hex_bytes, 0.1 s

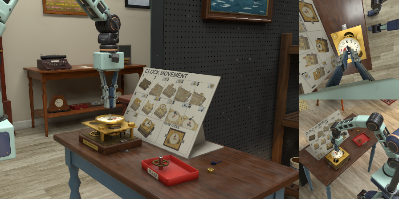R -145 234 1145, 0 100 0, -78 0 -62, 13. Base. Camera 395, 0 19 98, 100 -1 0

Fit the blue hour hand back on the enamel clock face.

7FF80081E800800800F00800800800
